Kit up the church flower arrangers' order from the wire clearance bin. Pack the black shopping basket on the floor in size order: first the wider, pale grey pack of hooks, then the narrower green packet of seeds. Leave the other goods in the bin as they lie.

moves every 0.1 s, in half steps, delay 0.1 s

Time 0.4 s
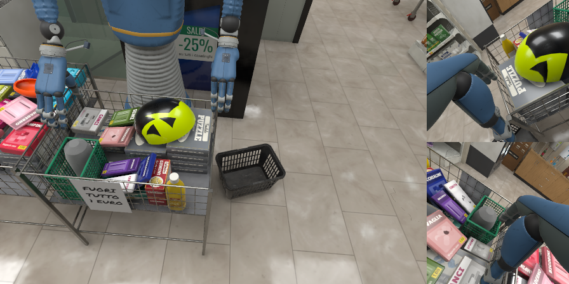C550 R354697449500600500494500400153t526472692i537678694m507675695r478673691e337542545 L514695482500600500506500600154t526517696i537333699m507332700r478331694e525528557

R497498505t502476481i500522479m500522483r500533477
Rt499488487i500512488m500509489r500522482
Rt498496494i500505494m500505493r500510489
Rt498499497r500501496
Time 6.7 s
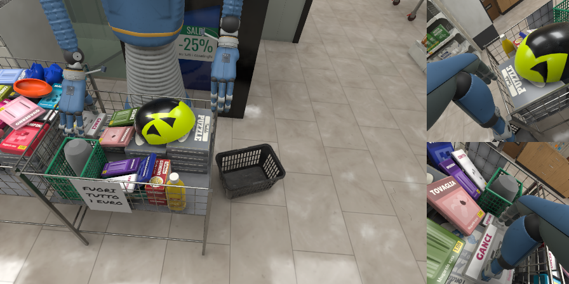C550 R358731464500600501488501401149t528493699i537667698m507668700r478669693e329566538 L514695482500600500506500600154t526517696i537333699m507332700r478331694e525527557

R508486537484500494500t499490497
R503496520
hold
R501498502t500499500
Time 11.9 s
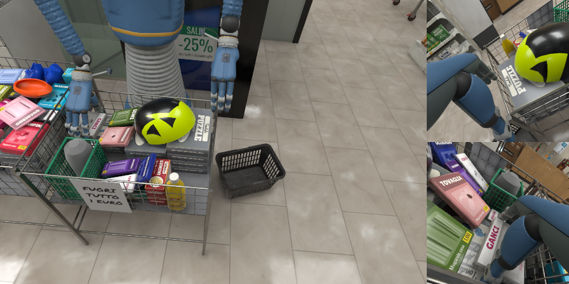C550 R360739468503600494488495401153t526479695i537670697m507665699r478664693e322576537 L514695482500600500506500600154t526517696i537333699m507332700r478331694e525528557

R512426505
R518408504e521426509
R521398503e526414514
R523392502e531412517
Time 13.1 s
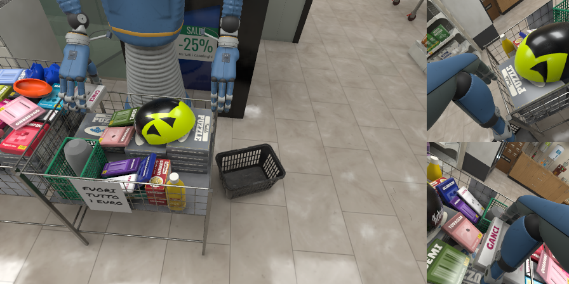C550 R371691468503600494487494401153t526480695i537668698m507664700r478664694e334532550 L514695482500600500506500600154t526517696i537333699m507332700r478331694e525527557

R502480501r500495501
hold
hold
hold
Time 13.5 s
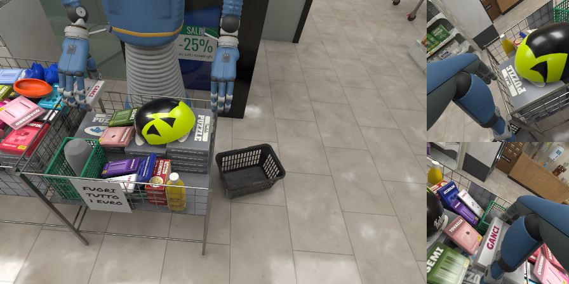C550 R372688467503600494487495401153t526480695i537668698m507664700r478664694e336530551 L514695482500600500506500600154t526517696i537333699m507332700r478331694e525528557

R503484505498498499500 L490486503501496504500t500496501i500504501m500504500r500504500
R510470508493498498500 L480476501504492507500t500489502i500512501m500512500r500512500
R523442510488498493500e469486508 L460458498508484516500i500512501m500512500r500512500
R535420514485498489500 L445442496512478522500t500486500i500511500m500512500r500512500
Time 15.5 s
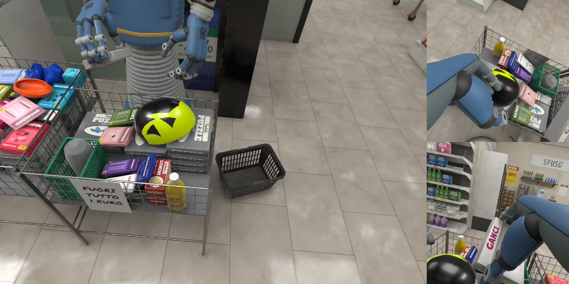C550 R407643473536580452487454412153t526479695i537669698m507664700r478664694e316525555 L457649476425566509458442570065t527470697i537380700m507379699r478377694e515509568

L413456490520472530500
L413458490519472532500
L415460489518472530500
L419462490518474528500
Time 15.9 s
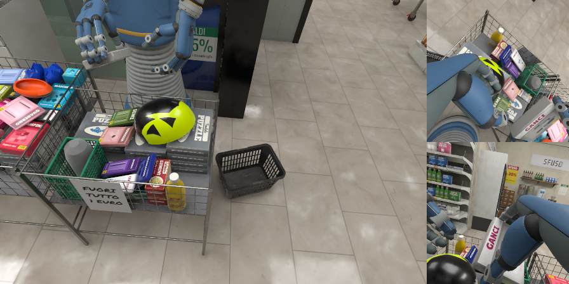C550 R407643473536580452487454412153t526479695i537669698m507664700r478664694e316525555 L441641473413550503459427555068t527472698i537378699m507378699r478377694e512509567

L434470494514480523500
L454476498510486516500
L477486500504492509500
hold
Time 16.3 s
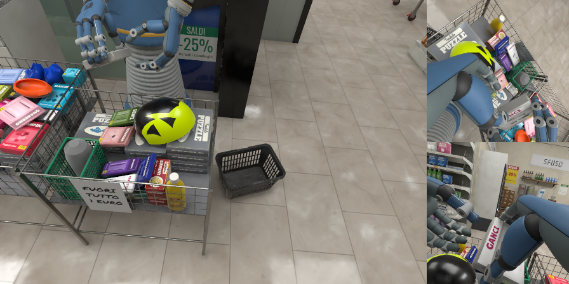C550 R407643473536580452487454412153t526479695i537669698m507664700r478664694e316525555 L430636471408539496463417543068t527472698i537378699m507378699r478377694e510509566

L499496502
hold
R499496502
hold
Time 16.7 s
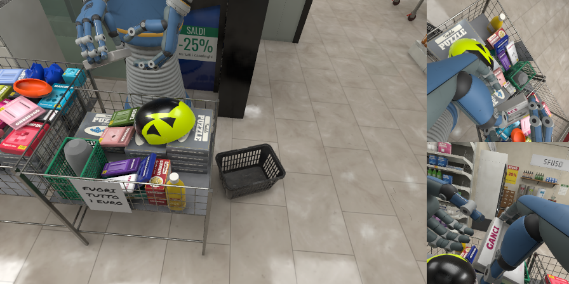C550 R407643473536580452487454412153t526479695i537669698m507664700r478664694e316525555 L430636470407537495464417543068t527472698i537378699m507378699r478377694e511509566

hold
L497496505
L495494505
hold
hold
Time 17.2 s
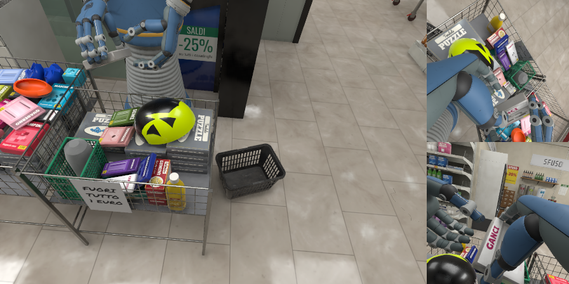C550 R407643473536580452487454412153t526479695i537669698m507664700r478664694e316525555 L429636471407537495464417543068t527472698i537378699m507378699r478377694e511509566

hold
L499496502
hold
L497496503t500495500i500504500m500505500r500505500
L488500503
L476504502i500504500r500505500
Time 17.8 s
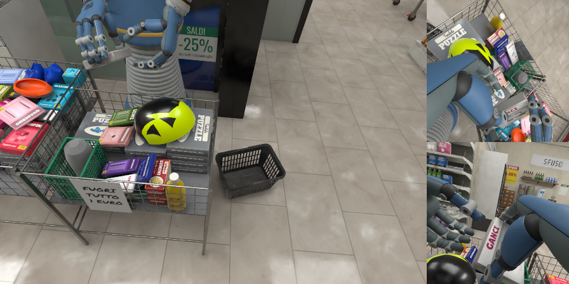C550 R407643473536580452487454412153t526479695i537669698m507664700r478664694e316525555 L429635471407537495464417543064t527470698i537380699m507381699r478380694e511509566

L457512503t500497500i500504500m500505500r500505500
L442518501t500497500i500504500r500505500
L432522501i500504500m500504500r500505500
L434522501t499497500i500504500m500504500r500505500
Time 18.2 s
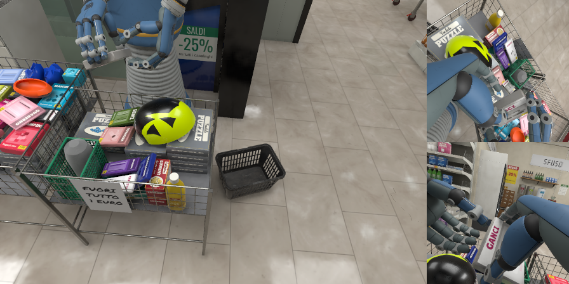C550 R407643473536580452487454412153t526479695i537669698m507664700r478664694e316525555 L422638470407538495464417543054t527466698i537385699m507386699r478386694e506511562

L449516503t499497500i500504500m500504500r500505500
Rt498526507i500483505r500493502 L468510504t500496500i500504500m500504500r500505500
L485502504t500496500i500504500m500504500r500505500
Lt500496500i500504500m500504500r500505500
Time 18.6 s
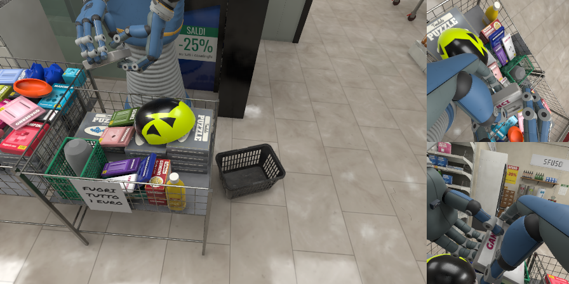C550 R407643473536580452487454412153t526477694i537669698m507664700r478663694e316525555 L414641470407538495464417543046t526462698i537390699m507391699r478392694e503513559

Rt499528508i500484505m500491501r501495501 Lt500496500i500504500m500504500r500505500
Lt500496500i500504500m500504500r500501500
Lt500496500i500504500m500504500r500499500
Lt500496500i500504500m499500500
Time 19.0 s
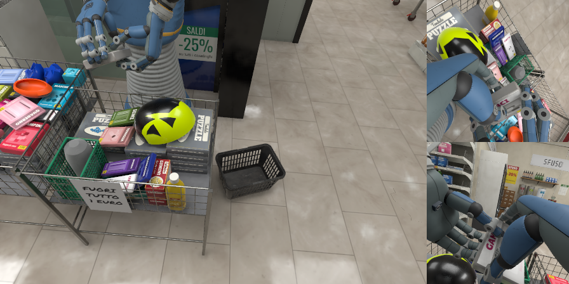C550 R407642473537580452487454412153t525476694i537668698m507663700r478663694e316525555 L414642470407538495464417543037t527458698i537395699m507395699r478396694e503513559

Lt500496500i500499500m500499500
Lt500496500
Lt499500500
Lt500496499i500505499m500503499r500501500
Rt500528508m500493501 Lt501489497i500509498m500505498r500502499
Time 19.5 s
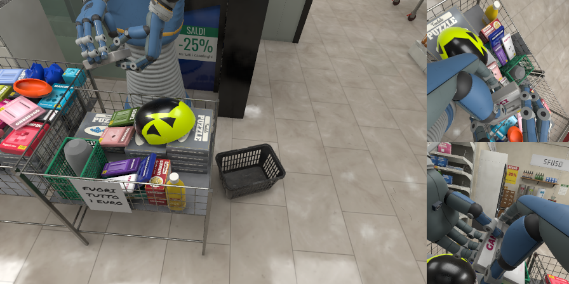C550 R407643473537580452487454412153t525476694i537668698m507663700r478662694e316525555 L414642470407538495464417543031t527453697i537396699m507396699r478395693e503513559

Rt500518506i499490503m500495501r500497501 Lt502482495i500512497m500506498r500503499
R499498502t500504502i500498501m500499500r500499500
Rt499500500i500501500m500501500r500501500
Rt499498499i500503499m500503500r500503500
Rt499494497i500507497m500504499r500504500 Lt501484496
Rt500495497i500510495m500507497r500508498
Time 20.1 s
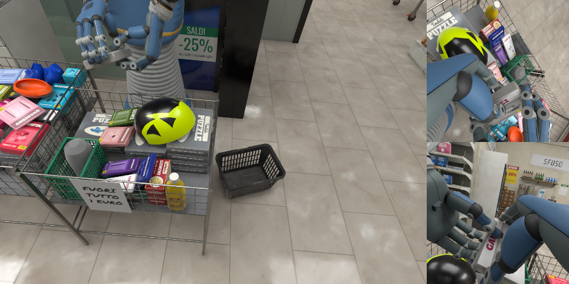C550 R407643473536580452487454412153t525474693i537670697m507665701r478665694e316525555 L414642470407538495464417543030t527452697i537396699m507396699r478396693e503513559

Rt501493494i500504496m500514492r500512494
Rt500498497i500508494r500511494
Rt502500499i500505496r500509494
Rt503499501i500505497
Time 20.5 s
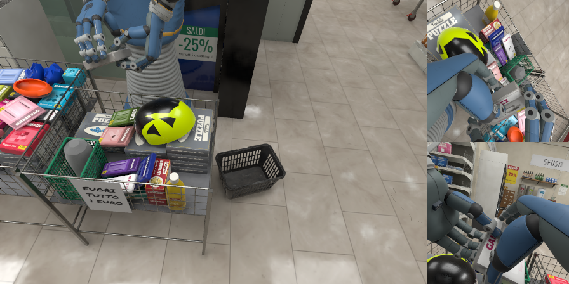C550 R407643473536580452487454412153t525468688i537676693m507678693r478677689e316525555 L414642470408538495464417543030t527452697i537396699m507396699r478396693e503513559

Rt501499500m500501500
Rt498501500
Rt499503500
hold
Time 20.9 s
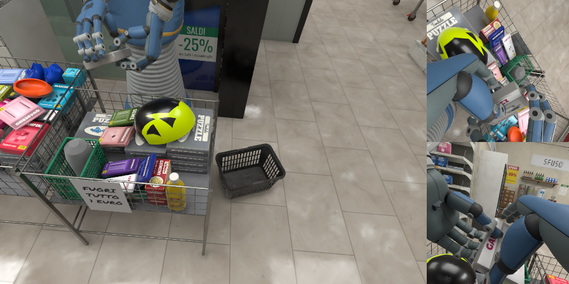C550 R407643473536580452487454412153t526469689i537679691m507680693r478681686e316525555 L414642470408538495464417543030t527452697i537396699m507396699r478396693e503513559

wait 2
R495494505
R492486510
R486472518
R477452531498500499500
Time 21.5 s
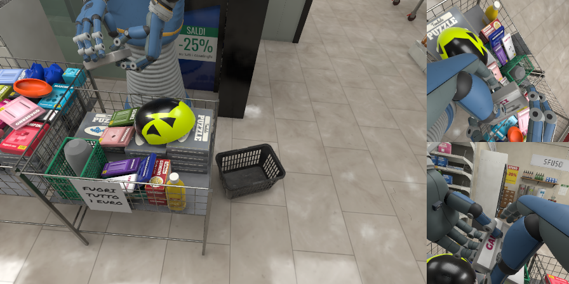C550 R406642474536580452487454412153t527471689i537680691m507680693r478681686e315524556 L414642470408538495464417543030t527452697i537396699m507396699r478396693e503513559

R466442544497504497500 L503496503
R455454565491510490500 L518496506499500498500
R449478575487518481500 L545496507498500494500
R451514575485526475500 L585498509499502490500
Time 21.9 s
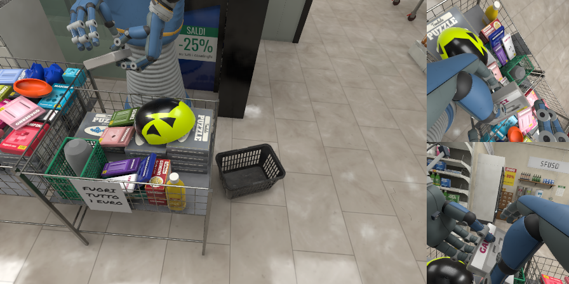C550 R400633481537577448482451414153t527471689i537680691m507680693r478681686e310519561 L415642471408538495463417543030t527452697i537396699m507396699r478396693e504512560

R462540560489530472500 L620498510498504486500
R477560537502534475500 L646498512500504484500
R490566517515534479500e515584448 L654500513499504482500
R499564502527534485500 L657498515499504480500
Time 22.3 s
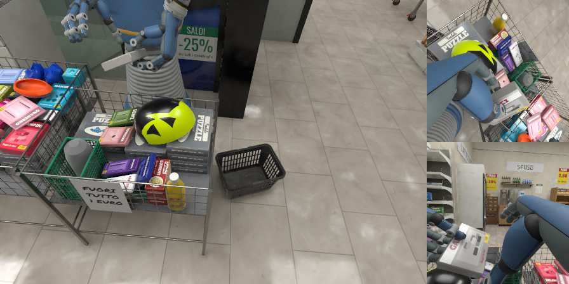C550 R394639490538568437459452423153t527471689i537680691m507680693r478681686e312533551 L436642472411546496457421544030t527452697i537396699m507396699r478396693e509508566

R502562493534532489500 L655498515499504480500
R503558487535530491500 L653498516499504480500
R502558485537528490500 L653500516499504480500
R502556485535528491500 L653506516498504478500
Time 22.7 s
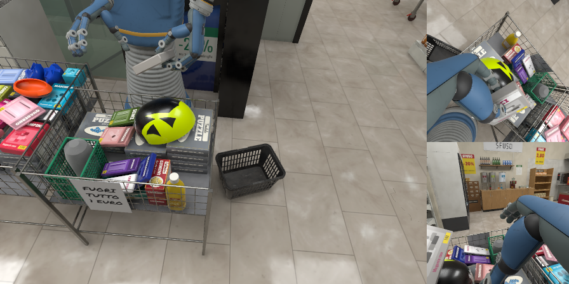C550 R394651489531577444440470425153t527471689i537680691m507680693r478681686e314540547 L464644475417555497450426545030t527452697i537396699m507396699r478396693e514505572

R502558485535526491500 L653512518498506476500
R504556484535526491500 L652518520497506474500
R502558483534528489500 L651524523497506474500
R502556483534528489500 L647532526499504471500
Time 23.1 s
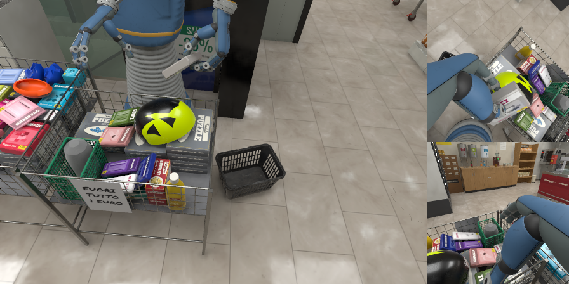C550 R395662486528586457427490433153t527471689i537680691m507680693r478681686e315546545 L491647478425566499442434548030t527452697i537396699m507396699r478396693e518504576

R500558484533528491500e507556480 L643538527498504469500
R502556483533528491500 L640546530498504468500
R500558484533528491500 L636552531498506468500
R501558481532528489500 L633560534497506466500
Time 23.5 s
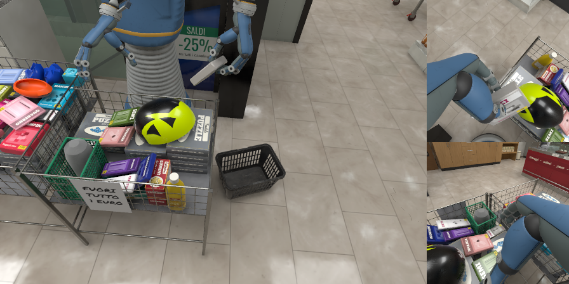C550 R395673484526592471415508447153t527471689i537680691m507680693r478681686e317555542 L517655483437578500433446550030t527452697i537396699m507396699r478396693e521506576

R501558481532528489500 L631564534497506466500
R499560482532528488500 L627572535497506466500
R499560482532528489500 L625578534497506466500
R500558484530526490500 L618586531497504466500
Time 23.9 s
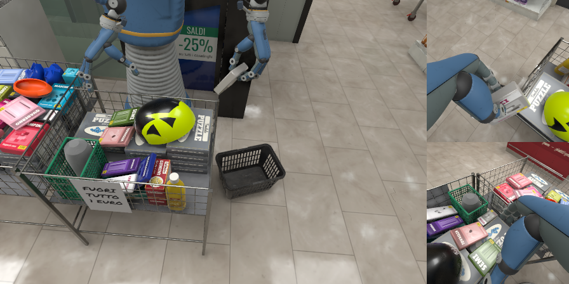C550 R396684481528595487408522467153t527471689i537680691m507680693r478681686e319565539 L540668489453588501426460554030t527452697i537396699m507396699r478396693e524511572

R500552485529524490500 L613594528497504466500
R497540490521518493500 L606604526498504468500
R496526493513512493500 L599610524498504469500
L590618522497504472500t500484496
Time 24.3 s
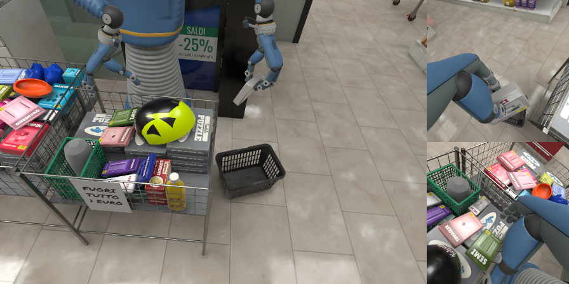C550 R396694479532595500406531485153t527471689i537680691m507680693r478681686e322575537 L561686493470595502422474557030t527452697i537396699m507396699r478396693e528523563

R498502501499502498500 L584624520497504474500
L577630517496502476500
R499496502 L571634512496502476500
L567638511496502476500e493656427
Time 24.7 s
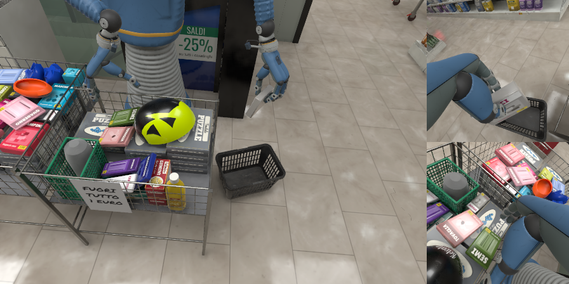C550 R396695479533594500406533487153t527471689i537680691m507680693r478681686e321576537 L576709496483598502421485559030t527452697i537397699m507396699r478396693e532543553

L563636511496502476500
L561634513496502478500
L557620512495502481500
L544594509495502483500
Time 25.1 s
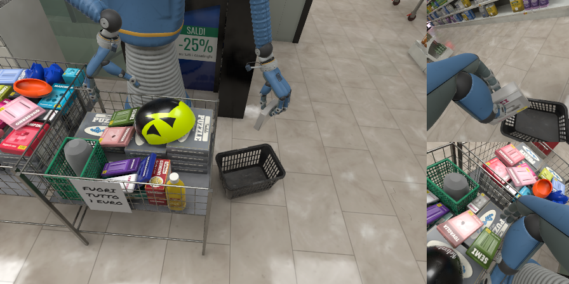C550 R396695478533594500406532487153t527471689i537680691m507680693r478681686e321575537 L588733498494600502421495561030t527452697i537397699m507396699r478396693e532568544

L529560507
L511526503
R497498503
hold
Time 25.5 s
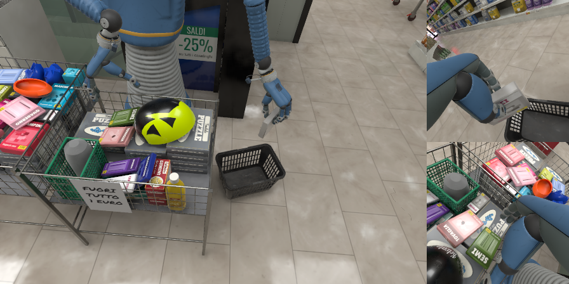C550 R396695478533594500406532487153t527471689i537680691m507680693r478681686e321575537 L594745499500600500421500562030t527452697i537397699m507396699r478396693e532578543

hold
L501496502499500498500
hold
hold
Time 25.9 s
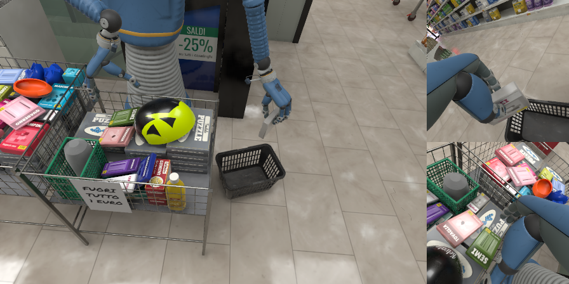C550 R396695479533594500406532487153t527471689i537680691m507680693r478681686e321576537 L594744499501600500421501561030t527452697i537397699m507396699r478396693e531578542

L499494502
L499496502
L499498502
R499496502e510518499 L498504501e494526493
Re510520499 L499508502e492526494
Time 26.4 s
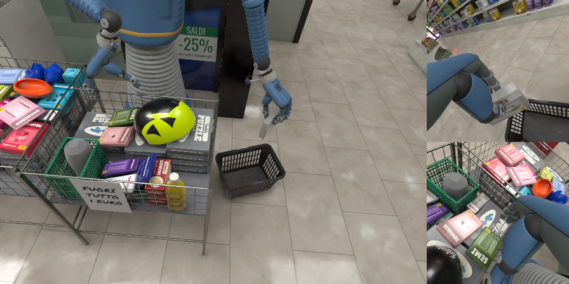C550 R396695479533594500406532487153t527471689i537680691m507680693r478681686e321576537 L594745499501600500421501561030t527452697i537397699m507396699r478396693e531579542

Re510522499 L499512502e495532495
Re510520499 L499514502e497534497
R497494503e508520500 L498518501e498536499
R497494503e508522500 L499522502e497542497
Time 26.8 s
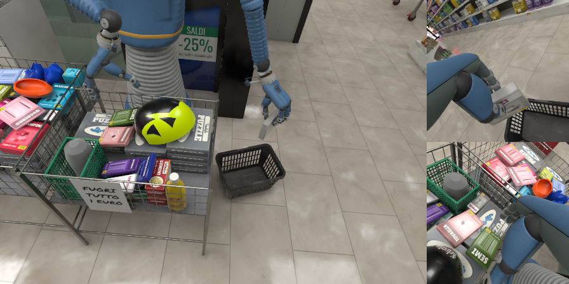C550 R397695479533595500406532487153t527471689i537680691m507680693r478681686e321578537 L594748499501600500421501561030t527452697i537397699m507396699r478396693e531583542

Re508524500 L499526502e497546497
Re508526500 L499528502e498548499
Re510528499 L498532501e498552499
Re508530500 L499536502e498554499
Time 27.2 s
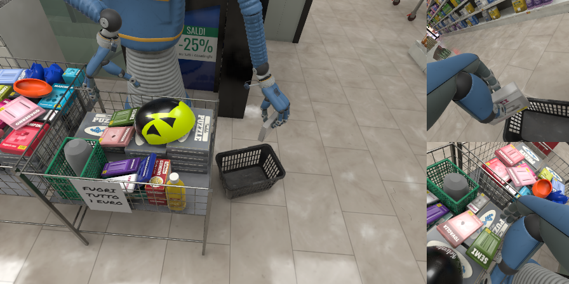C550 R396695479533594500406532487153t527471689i537680691m507680693r478681686e320580538 L594754499501600500421501562030t527452697i537397699m507396699r478396693e531589542

Re508530500 L499538502e498556499
Re509532502 L499540502e498560499
Re509534502 L499544502e498562499
Re509534502 L499546502e498564499
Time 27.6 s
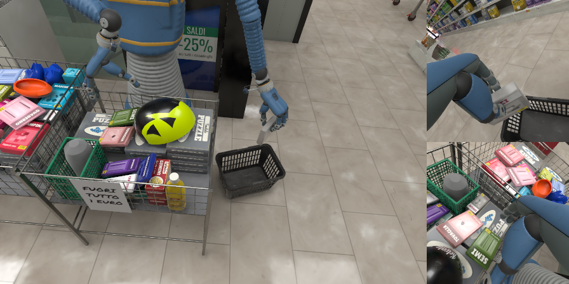C550 R396695478533594500406532487153t527471689i537680691m507680693r478681686e319583539 L594762499501600500421501561030t527452697i537397699m507396699r478396693e531597542

Re509534502 L498546501e497566497
R499496502e509534502 L498548501e497566497
Re511534501 L499550502e497568497
Re511534501 L499552502e498570499
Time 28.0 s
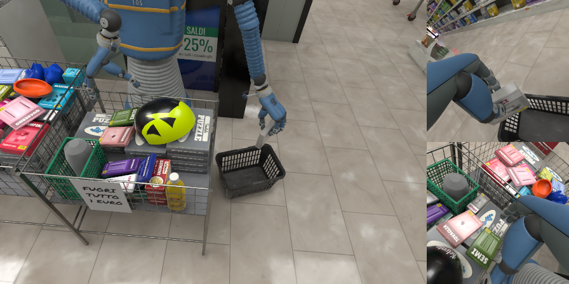C550 R396695478533594499406532487153t527471689i537680691m507680693r478681686e318587540 L594771498501600500421501561030t527452697i537397699m507396699r478396693e531606542

Re511534501 L501548502e498568499
Re511534501 L500544500e498564499
Re511534503 L499542502e497560497
Re511536503 L499544502e498564499
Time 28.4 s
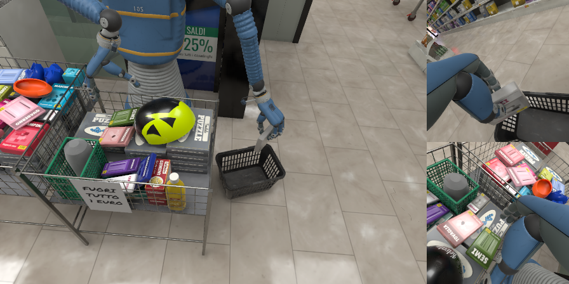C550 R396694478533595500406532487153t527471689i537680691m507680693r478681686e317591541 L594780499501600500421501561030t527452697i537397699m507396699r478396693e531615542

Re511538503 L499548502e498568499
Re511538503 L500550500e498568499
Re513538503 L500548500e498566499
Re513538503 L498546501e498566499
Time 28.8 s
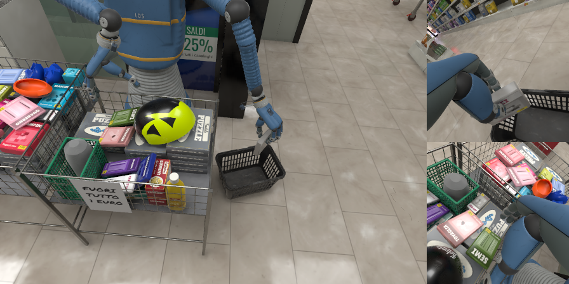C550 R396695479533595500406532487153t527471689i537680691m507680693r478681686e317596543 L594790499501600500421501561030t527452697i537397699m507396699r478396693e531625542

Re513538503 L499546502e498564499
Re513538503 L499546502e498564499
Re513538503 L499546502t499484496i500511497e498564499
Re513538503 L499544502e498562499
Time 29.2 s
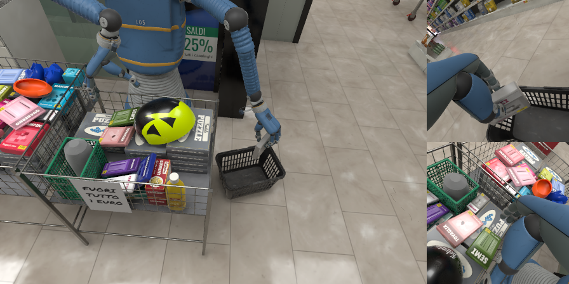C550 R396694479533595500406532487153t527471689i537680691m507680693r478681686e317601544 L594799499501600500421501561030t527452697i537397699m507396699r478396693e531634542

Re515538502 L498540501e498560499
Re515538502 L500538500e498556499
R499498502e516536504 L500534500e498554499
Re515534502 L501532502e498552499
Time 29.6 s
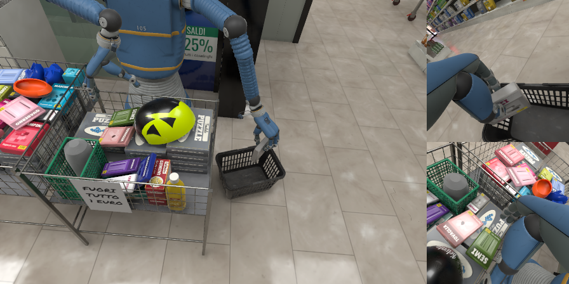C550 R396694478533594500406532487153t527471689i537680691m507680693r478681686e317606546 L594807499501600500421501561030t526452697i537397699m507396699r478396693e531642542

Re516532500 L499530502e498548499
Re515528500 L499526502e498544499
R499498502e516526498 L499524502e498542499
Re516524498 L499520502e498538499
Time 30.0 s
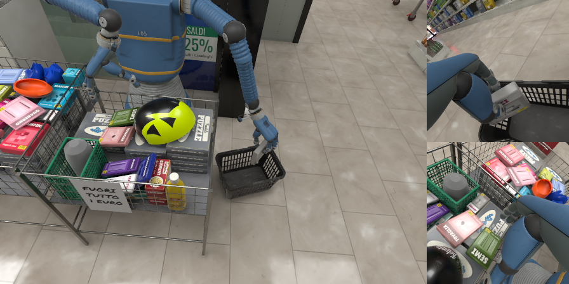C550 R396694478533594500406532487153t527471689i537680691m507680693r478681686e317610547 L594813499501600500421501561030t526452697i537397699m507396699r478396693e531648542

L499516502
Re514518496 L498512501e498530499
L501508502
Re514516496 Le498522499
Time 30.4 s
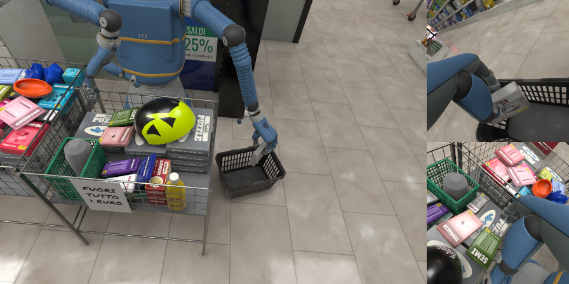C550 R396695479533595500406532487153t527471689i537680691m507680693r478681686e318611547 L594817499501600500421501561030t526452697i537397699m507396699r478396693e531651542

L501498502
hold
hold
L498496501
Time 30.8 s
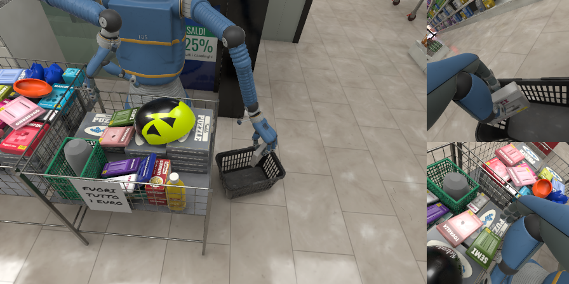C550 R396695479533594500406532487153t527471689i537680691m507680693r478681686e318612548 L594817499501600500421501561030t526452697i537397699m507396699r478396693e531651542

hold
hold
L501508502
L503526503
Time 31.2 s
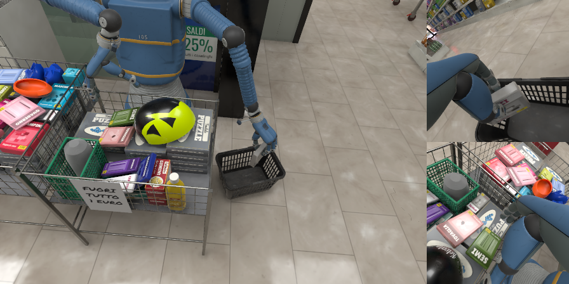C550 R396695479533594500406532487153t527471689i537680691m507680693r478681686e318612547 L594818499501600500421501561030t526452697i537397699m507396699r478396693e530652542

L508560506
L514588507
L515612509498500499500
L517620510
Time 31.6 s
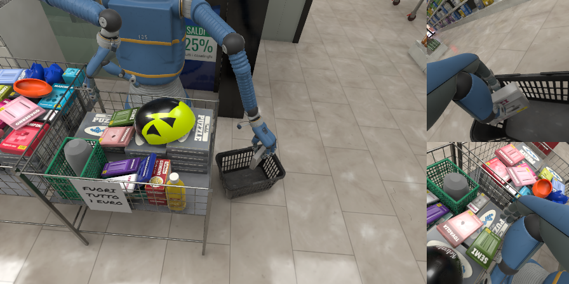C550 R396695478533594500406532487153t527471689i537680691m507680693r478681686e318612548 L596832499500600501421500562030t526452697i537397699m507396699r478396693e532666543

L515618511
L515612511
L513596509
L510580508
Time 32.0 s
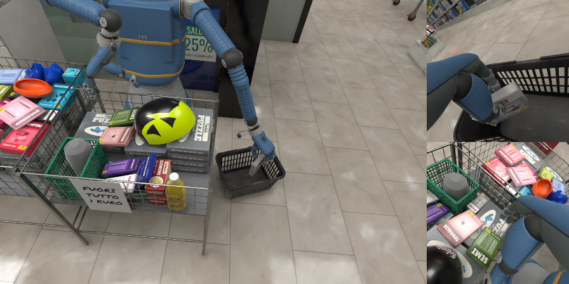C550 R396695479533594499406532487153t527471689i537680691m507680693r478681686e318612548 L599853501500600501421499562030t526452697i537397699m507396699r478396693e533689548

L508562506
L507550504
L505546505
L505542503497500497500
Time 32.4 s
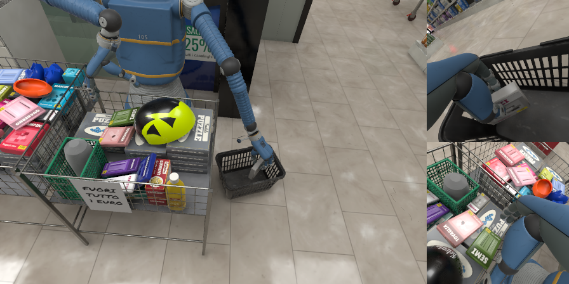C550 R396695479533594500406532487153t527471689i537680691m507680693r478681686e318612548 L601864501500600500421500562030t526452697i537397699m507396699r478396693e532702553

L503542505
L505542505
L505542505t501484495
L505542505
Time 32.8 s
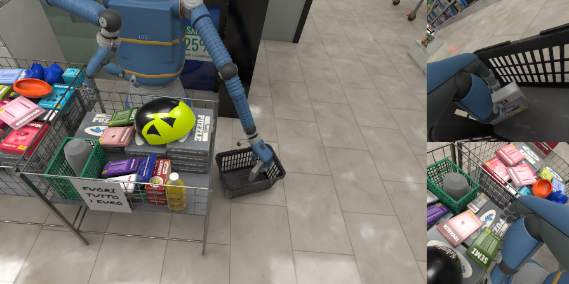C550 R396695479533594500406532487153t527471689i537680691m507680693r478681686e318612548 L602873502501600500421500562030t526452697i537397699m507396699r478396693e531714559

L505538503
L507534504
L505524505497500497500
L502514506
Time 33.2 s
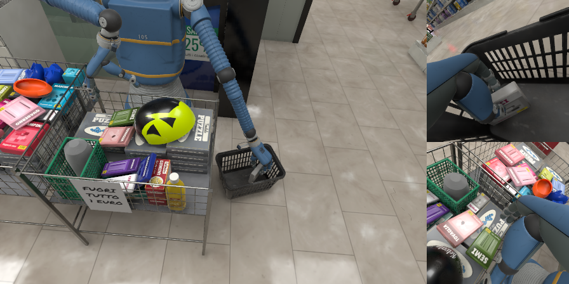C550 R396695479533594500406532487153t527471689i537680691m507680693r478681686e318612548 L603881502501600501421500561030t526452697i537397699m507396699r478396693e530726568

hold
L499496502
L499492504
hold
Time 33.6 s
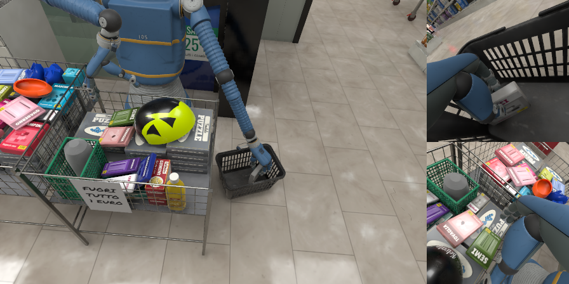C550 R396695479533594500406532487153t527471689i537680691m507680693r478681686e318612547 L603882502502600499421502561030t526452697i537397699m507396699r478396693e528729570

hold
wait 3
L501490504
L503488503
hold
